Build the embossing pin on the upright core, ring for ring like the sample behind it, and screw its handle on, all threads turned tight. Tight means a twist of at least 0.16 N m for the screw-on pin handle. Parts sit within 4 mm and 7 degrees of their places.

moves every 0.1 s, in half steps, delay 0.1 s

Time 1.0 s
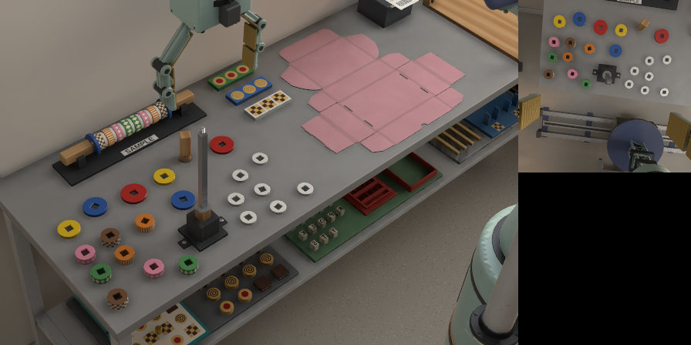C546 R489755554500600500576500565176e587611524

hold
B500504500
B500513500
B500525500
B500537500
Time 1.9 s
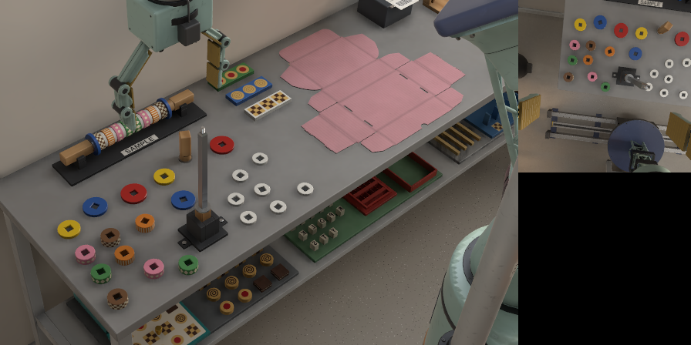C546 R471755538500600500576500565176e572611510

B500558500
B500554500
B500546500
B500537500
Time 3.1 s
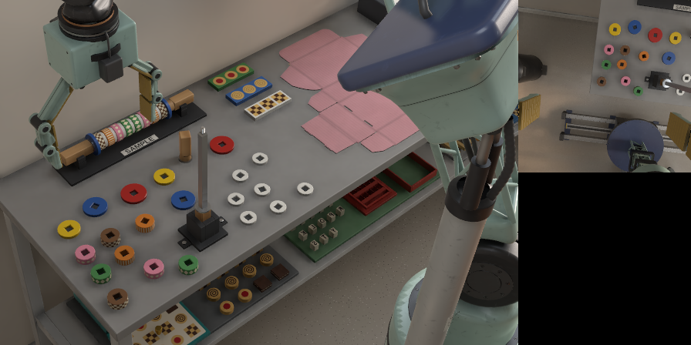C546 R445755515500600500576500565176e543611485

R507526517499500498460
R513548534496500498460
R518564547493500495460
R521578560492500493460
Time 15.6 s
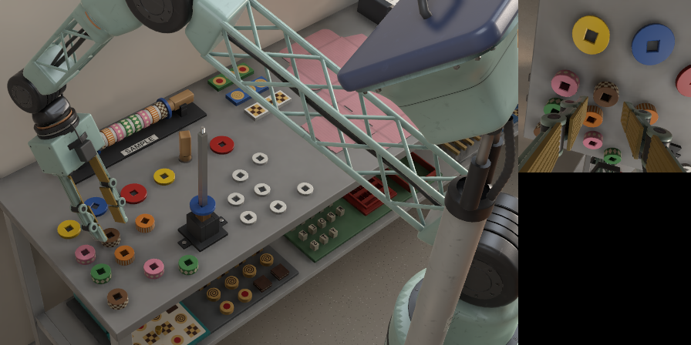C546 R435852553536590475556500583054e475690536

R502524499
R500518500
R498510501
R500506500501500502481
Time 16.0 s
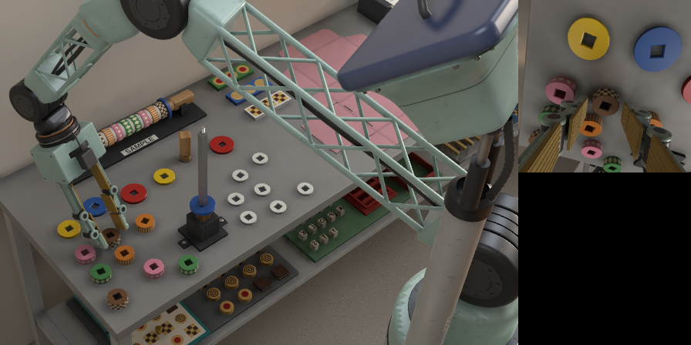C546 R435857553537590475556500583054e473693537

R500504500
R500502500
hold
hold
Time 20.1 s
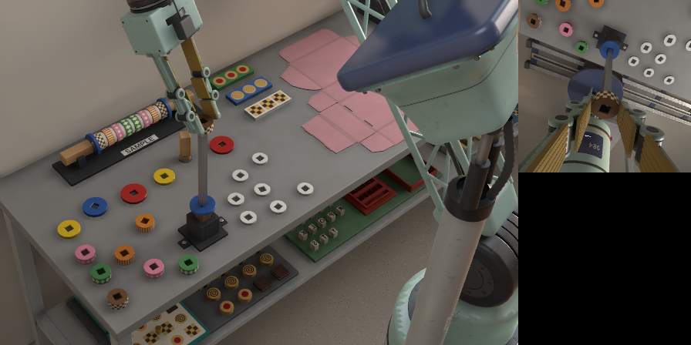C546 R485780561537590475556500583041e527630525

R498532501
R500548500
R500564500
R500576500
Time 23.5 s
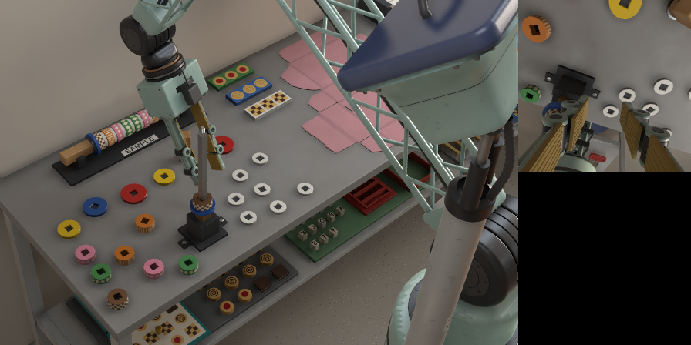C546 R488838583536589474557501582050e508667558

R557546506
R547538501
R531524498
R518514499
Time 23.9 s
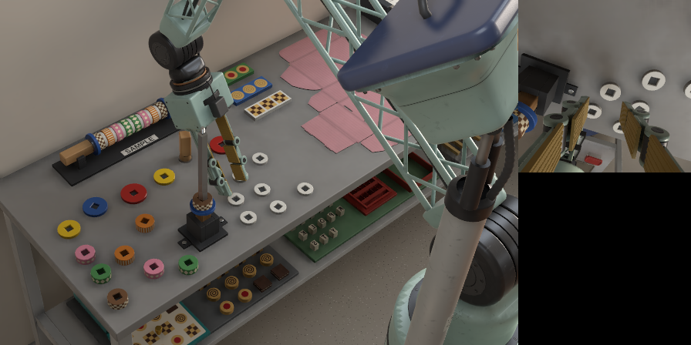C546 R501849585536590474557501582050e511670565

hold
hold
hold
R500508500
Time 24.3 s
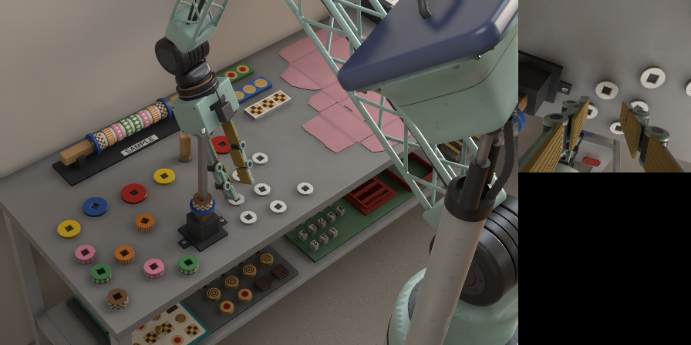C546 R503851585536590475556500583050e511671565

R502518499
R502526499
R500526500
R500524500
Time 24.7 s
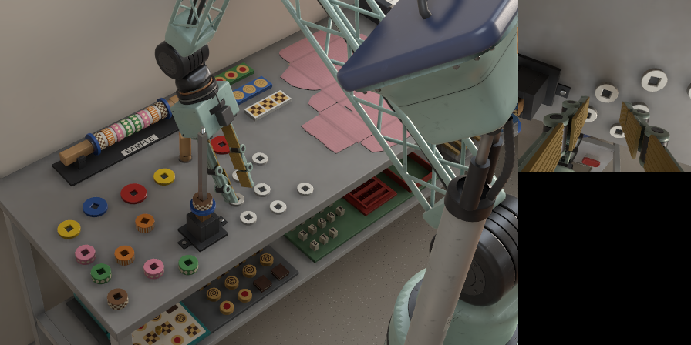C546 R504854585536590475556500583050e510673566

R500516500
R500510500
R498508501501500502481
hold
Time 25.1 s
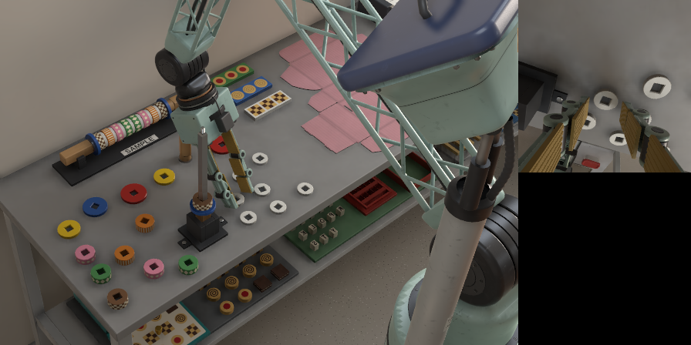C546 R504858585536590475556500583050e509676568

R502502499
hold
hold
hold
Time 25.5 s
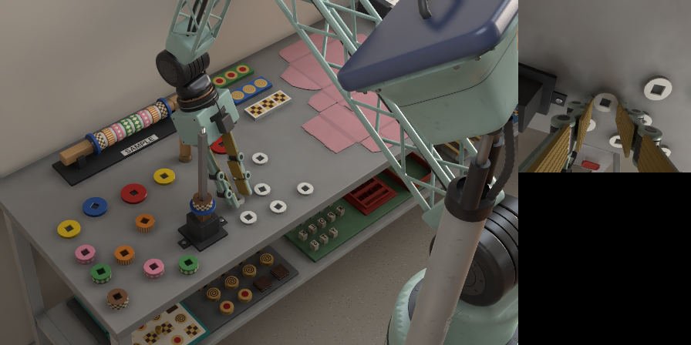C546 R504858585536590475556500583037e509676568

R500502500500500500493
R500502500500500500504
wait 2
R500490500
R500474500
R500446500
R497426499
R495408499
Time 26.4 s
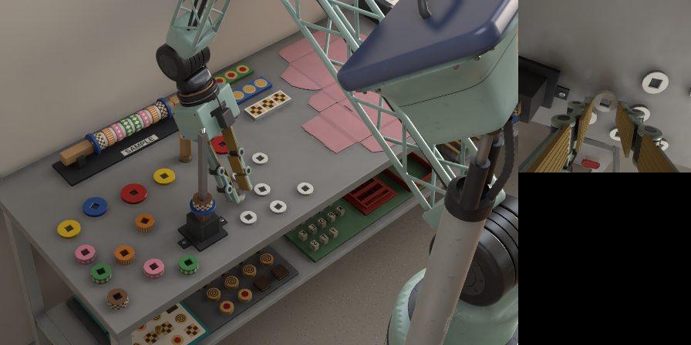C546 R504852585536590476556500583037e511671566

R495402499498502497500
R492396498
R487398498496502498500
R485398495
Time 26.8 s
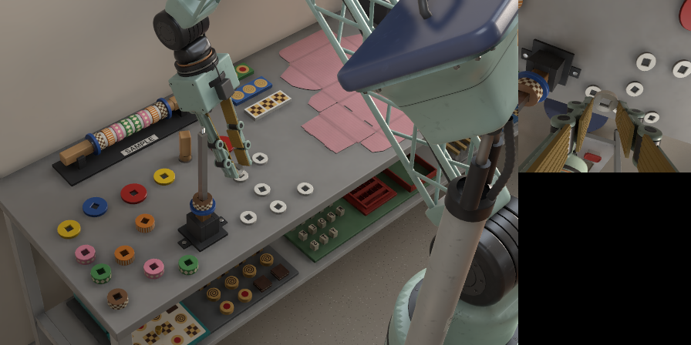C546 R502831585535591476557500582037e518657557

R483400494498502497500
R480400489498504497500
R476400486
R474400483497502499500
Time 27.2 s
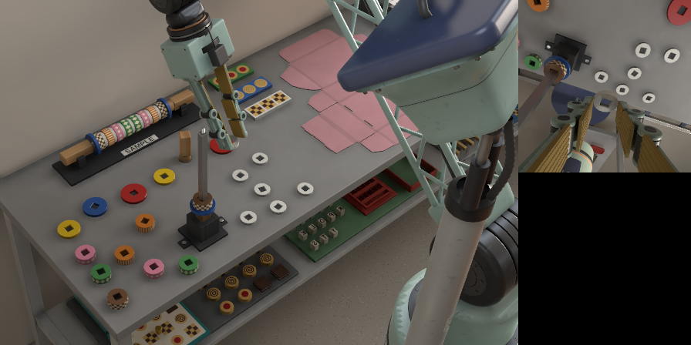C546 R499809583535590476558499581037e524644547

R472402479
R470406473496502498500
R467412464496502498500
R465426448
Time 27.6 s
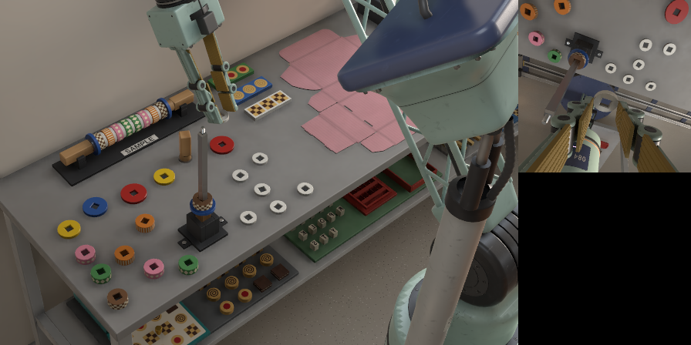C546 R493787579534591475559500581037e529635537

R468442438
R477474437
R487498443
R495510459
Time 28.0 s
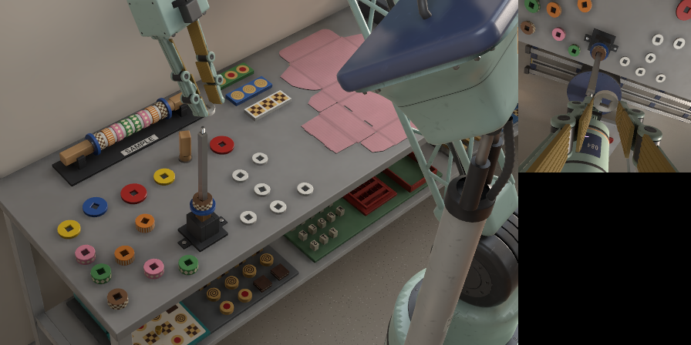C546 R486775566535590476559499581037e531629526

R499510475
hold
R499502498
hold
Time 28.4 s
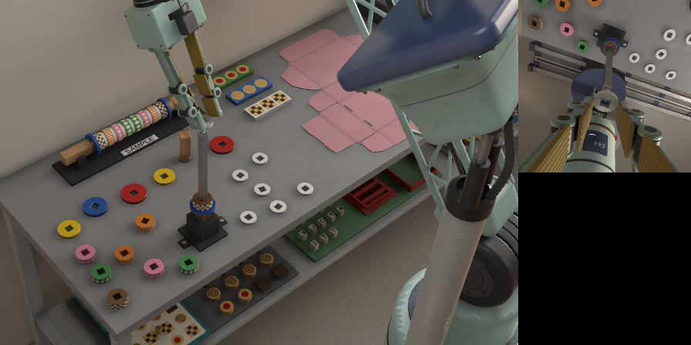C546 R486776560535590474559500580037e530628524

hold
R498510501
R498520501500498500500
R498528501
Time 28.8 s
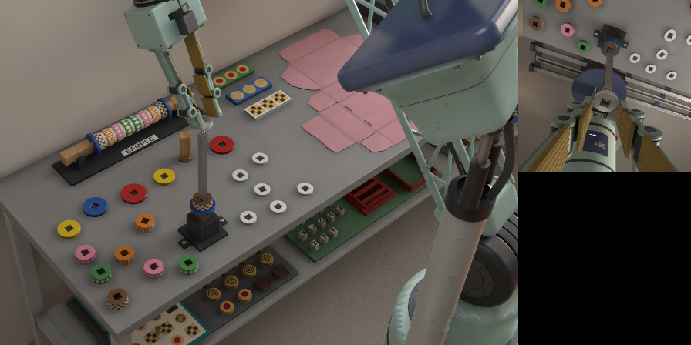C546 R486777560535590474560500580037e530629525

R500530500
R500532500
R500538500
R500556500
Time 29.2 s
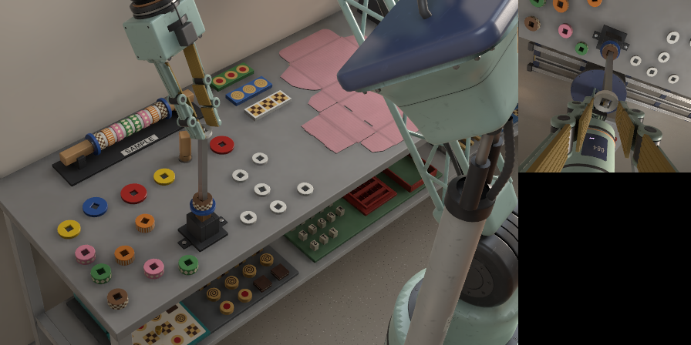C546 R486784560536590474559500581037e526631527

R500572500
R498582501
R500586500
R500586500
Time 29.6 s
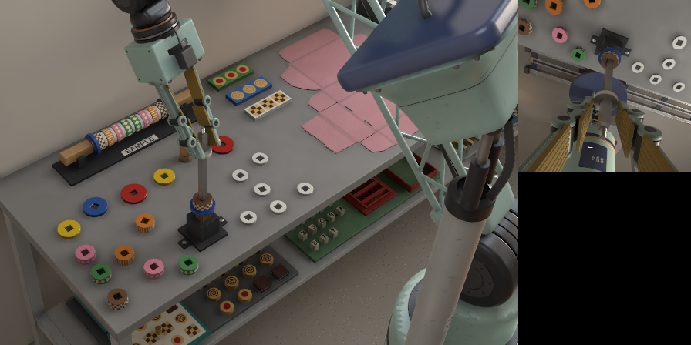C546 R485798560536589473559500581037e520638532

R500584500
R500580500
R500572500
R500556500
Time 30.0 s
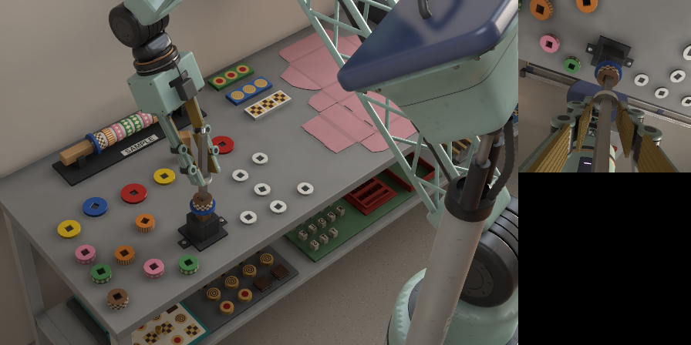C546 R485817560536589473559500581037e511648539

R500542500
R500528500
R500522500
R500514500
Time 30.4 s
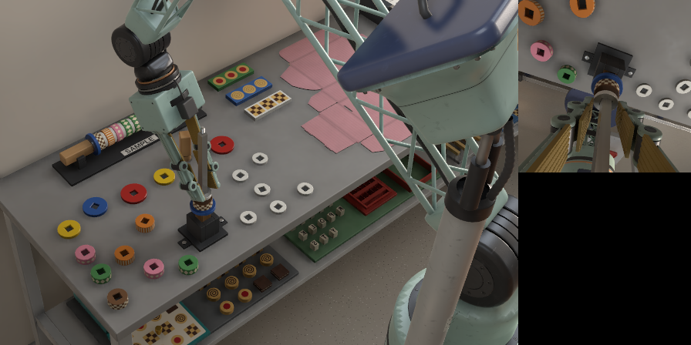C546 R485828560536590474559500581037e507654542

R498508501501500502513
R500502500
R500502500
hold
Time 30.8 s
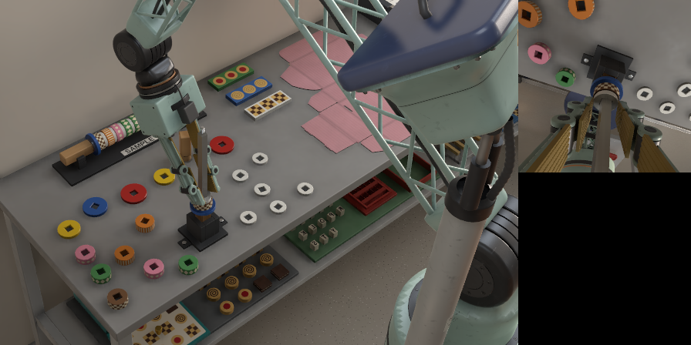C546 R485830560535590474559500581038e507655542

hold
hold
hold
hold
R492502507500500500504
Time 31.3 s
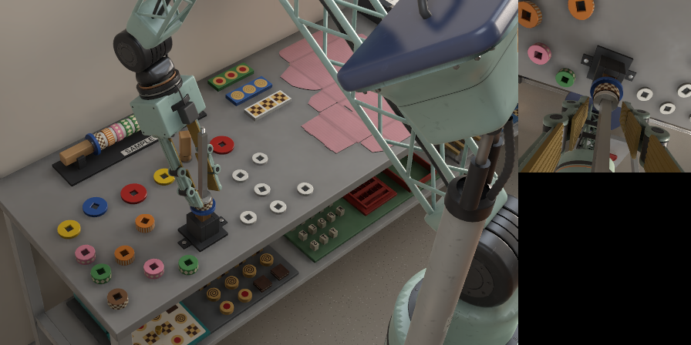C546 R485830560535590474559500581050e507655542

R481506516
R462516527
R444526531
R426540527
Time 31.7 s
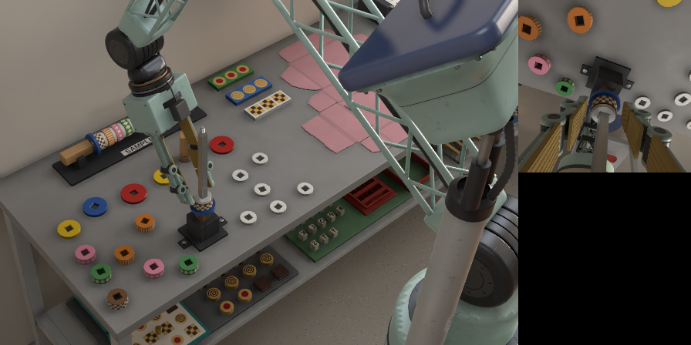C546 R479832564535590474559501581054e504658544

R420548517
R420554502
R426554492
R437548488
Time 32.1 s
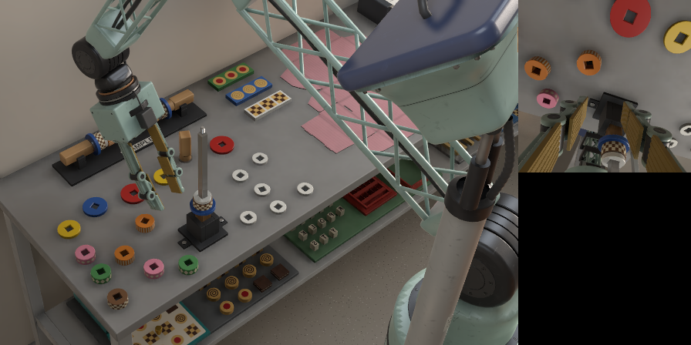C546 R462842567536589473559500581054e493673547

R451538487
R468524489502500503500
R483514494
R492508498
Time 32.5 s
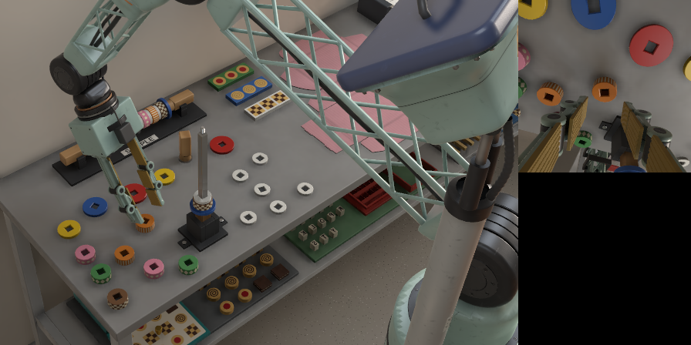C546 R453850565536589474559500581054e485682545

hold
hold
hold
R502508499
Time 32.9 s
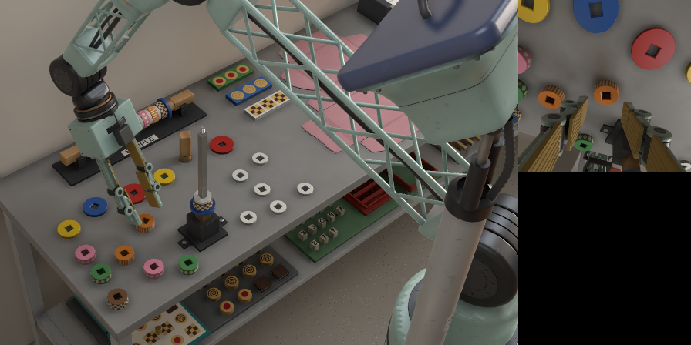C546 R452850565535590474559500581054e485683545

R502518499
R499524498
R499526498
R500522500
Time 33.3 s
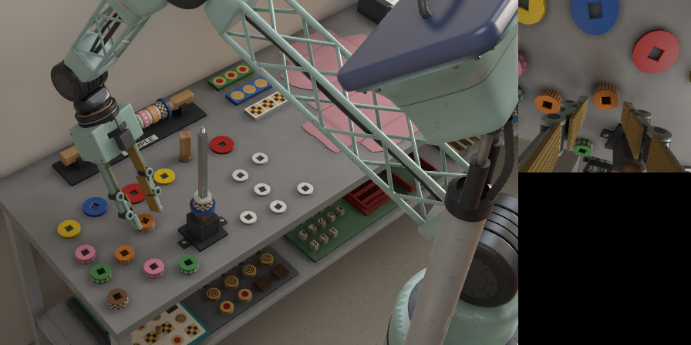C546 R452854564535590474559500581054e484685546

R500518500
R500512500
R500508500500500500481
R500504500
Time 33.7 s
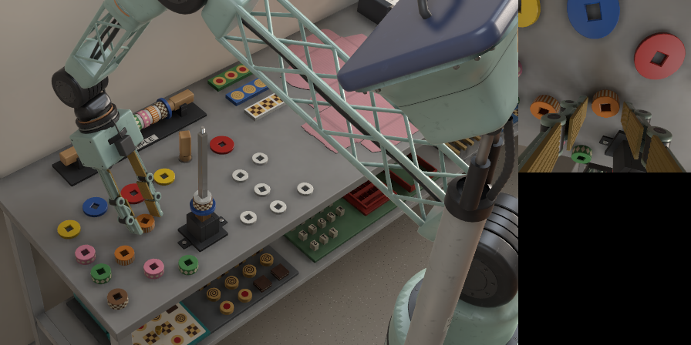C546 R453858564535590474559500581054e482688547

R500502500
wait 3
R500500500500500500493
R500500500500500500504
hold
hold
R500490500
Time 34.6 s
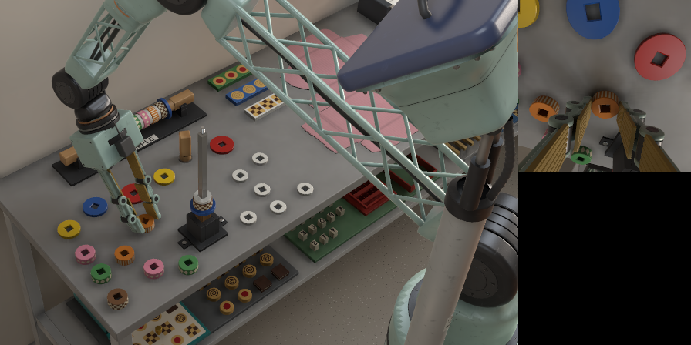C546 R453858564535590474559500581041e482688547

R500474500
R500448500
R500428500
R503410501499502498500
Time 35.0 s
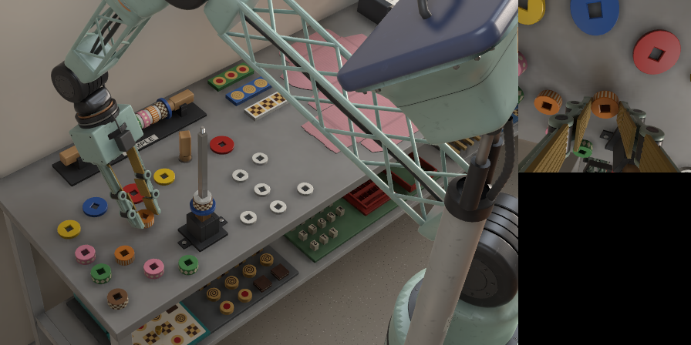C546 R453852564535590474559500581041e484684546

R505402501499506498500
R509398504499510498500
R514398504498512497500
R515398503496514498500
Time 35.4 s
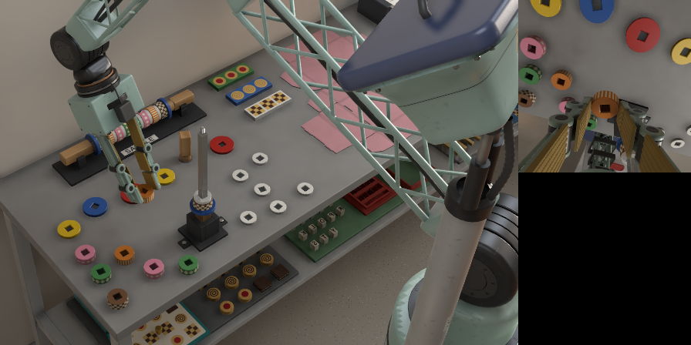C546 R454831565533591474562500578041e493669542

R516400504496516498500
R522400506496518498500
R525402504498520497500
R532404502498518497500
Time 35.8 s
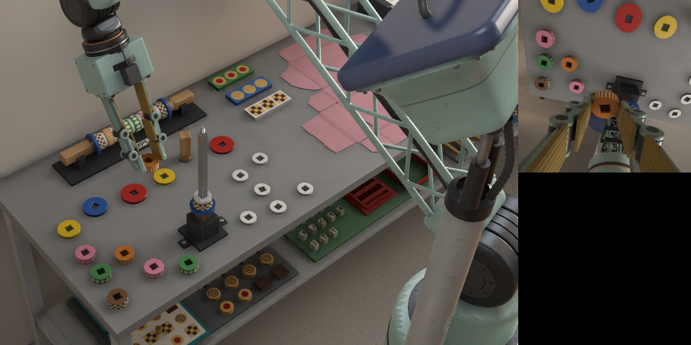C546 R457809566529591470571500570041e504655539

R538406501496518498500
R544408500496518498500
R552414498496518498500
R561428490498516497500
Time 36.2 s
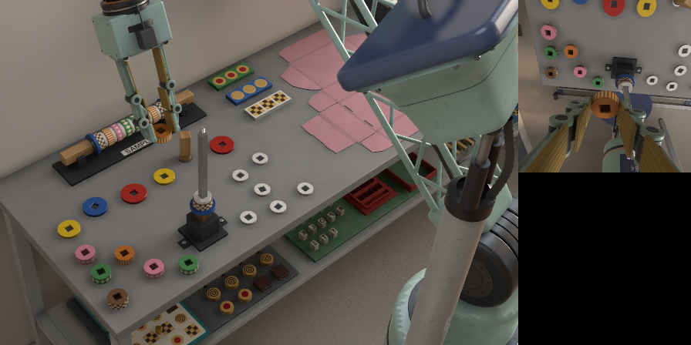C546 R465788566525591466580501560041e518641535

R568444486498514497500
R564468483498510497500
R557488483498506497500
R539502487
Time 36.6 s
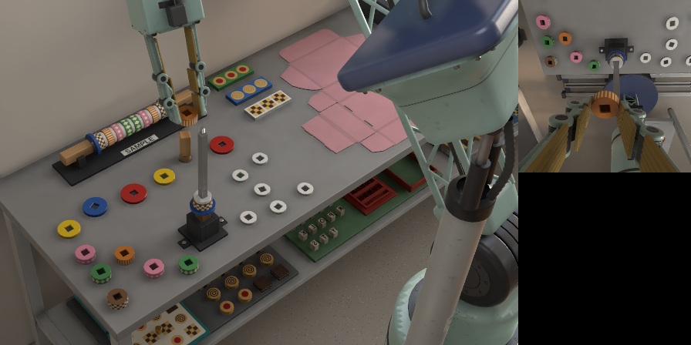C546 R479776563520591463586501550041e533629530

R523504491498502497500
R510504497
hold
R500500500
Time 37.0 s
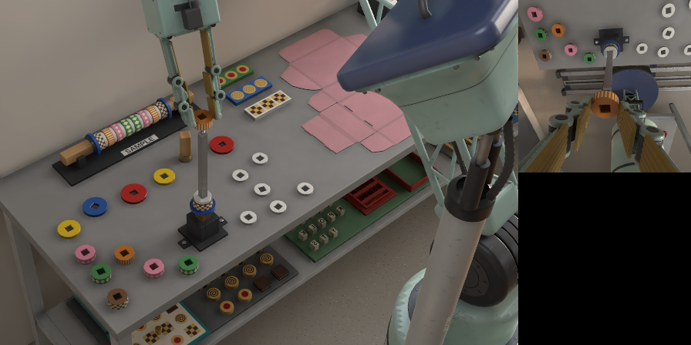C546 R485776561521590462587500549041e536627530

hold
hold
hold
R501510502
R501520502
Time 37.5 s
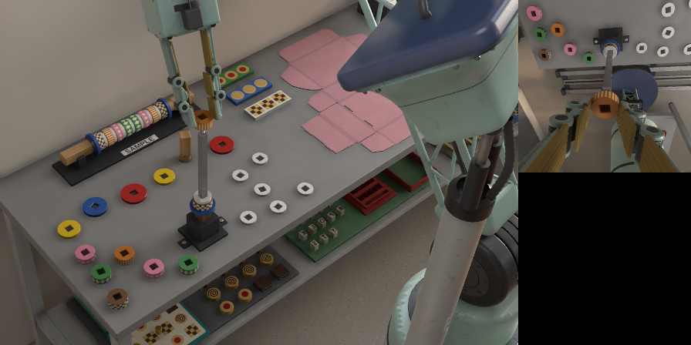C546 R485776561521590462587500549041e536628530

R500526500
R500528500
R500532500
R500538500
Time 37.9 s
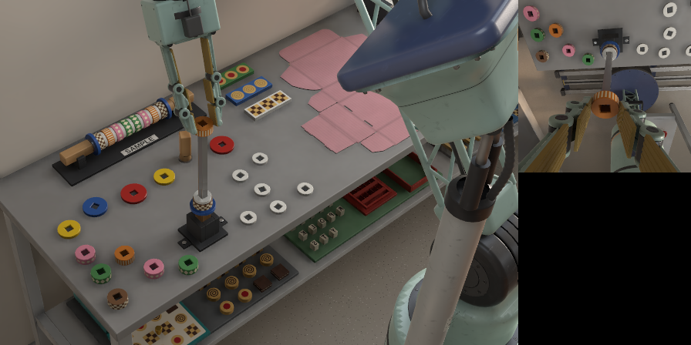C546 R485781561521590461587500549041e534630532

R500552500
R500568500
R498580501
R500584500
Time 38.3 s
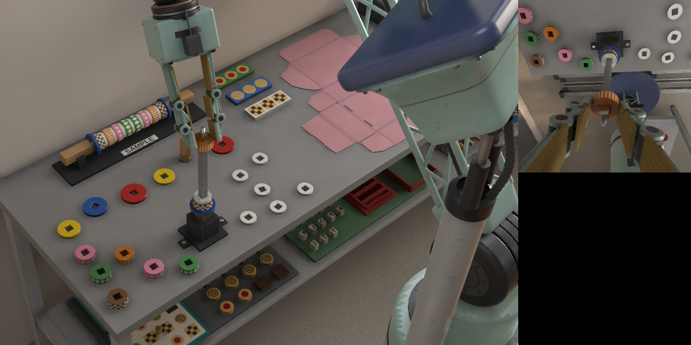C546 R485793561522590461587500549041e529635536

R500586500
R500582500
R500576500
R500568500
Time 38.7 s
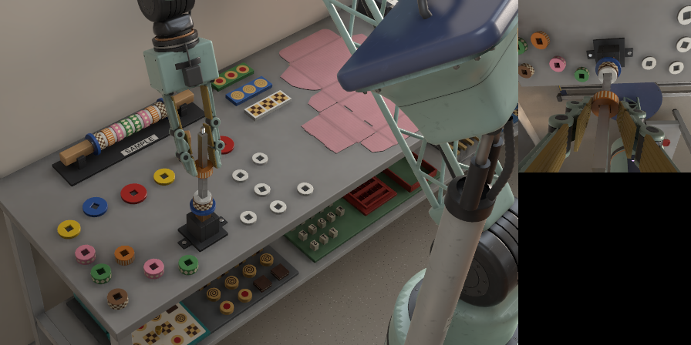C546 R485812561522589461587500549041e521644544

R500554500
R500540500
R500528500
R500520500
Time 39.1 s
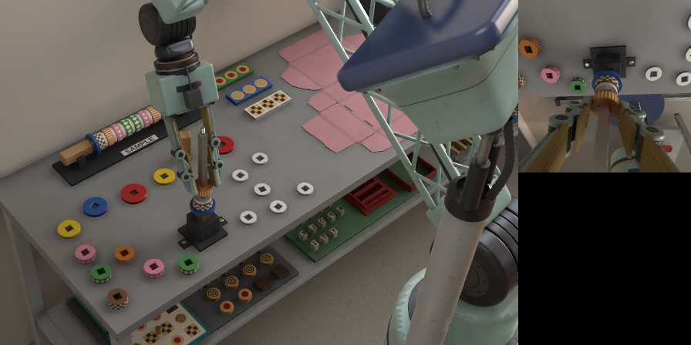C546 R485824561521590461587500549041e516651548

R500512500
R500508500500500500513
hold
R500502500
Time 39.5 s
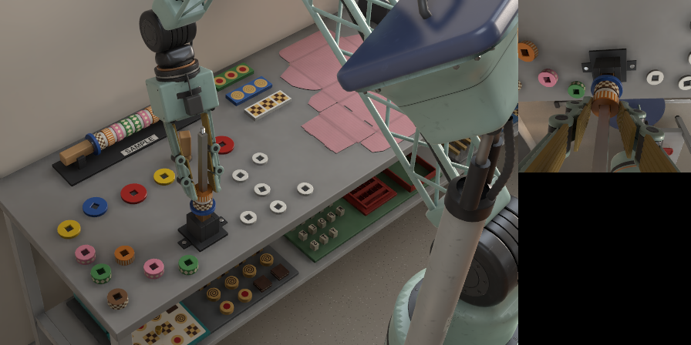C546 R485828561521590462587500549041e515653549

hold
hold
hold
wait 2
R493502511
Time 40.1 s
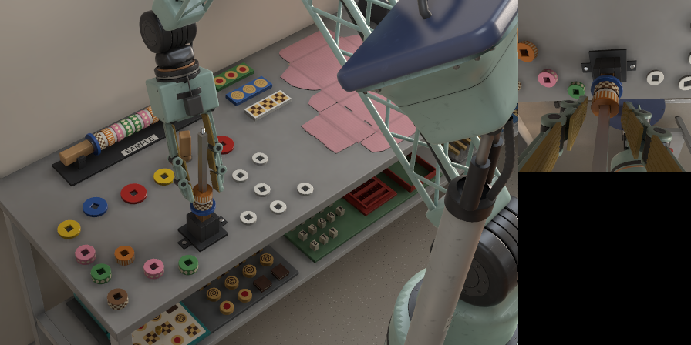C546 R485828561521590462587500549054e515653549

R486504527500498500500
R481508551
R485512569500498500500
R511524579500496500500
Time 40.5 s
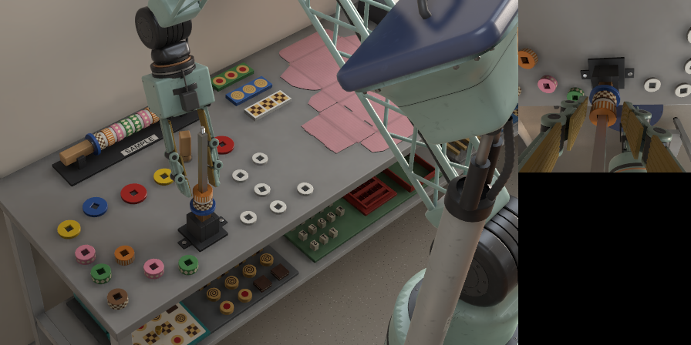C546 R483829567522590462587500550054e514656552

R542536573501496502496
R571544546501496502500
R585550515503496501500
R586554485504496500500
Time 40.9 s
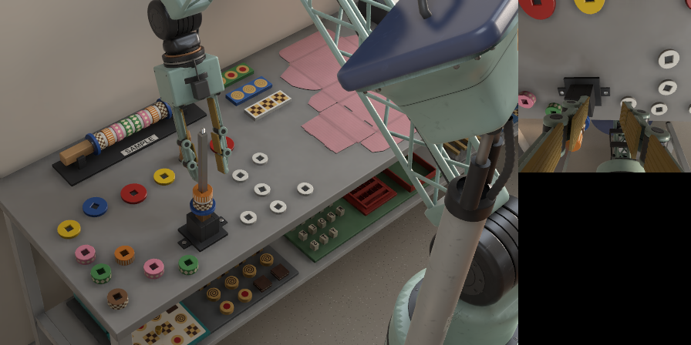C546 R490836581523589461586501552050e517664564

R578552466504496500500
R562544459
R544536460502496499500
R527524470
